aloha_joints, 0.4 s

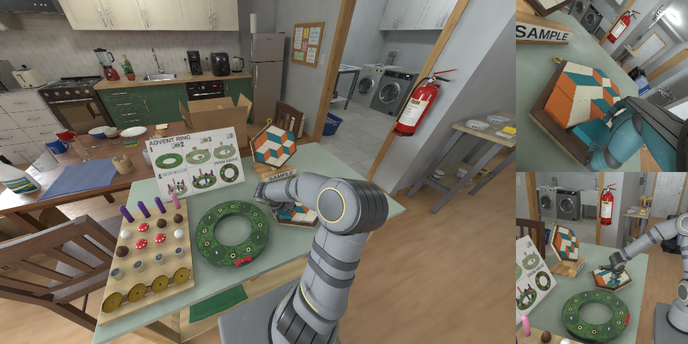R joints 63 23 59 124 -69 62 129, 404 -156 846, 4 -1 -100, 0 -100 1, 21, tips 14 16 91, 14 61 91, 6 37 55. Torso joints 466. Base. Camera 19 126 1450, 72 -29 -63, -38 -93 0
[1.103, 0.394, 1.035, 2.166, -1.208, 1.090, 2.257, 0.26, 0.014, 0.016, 0.091, 0.014, 0.061, 0.091, 0.006, 0.037, 0.055, 0.466, 0.000, 0.000, 0.000]

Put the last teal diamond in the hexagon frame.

[1.089, 0.411, 1.020, 2.165, -1.223, 1.095, 2.278, 0.08, 0.014, 0.018, 0.090, 0.015, 0.057, 0.090, 0.006, 0.037, 0.056, 0.466, 0.000, 0.000, 0.000]
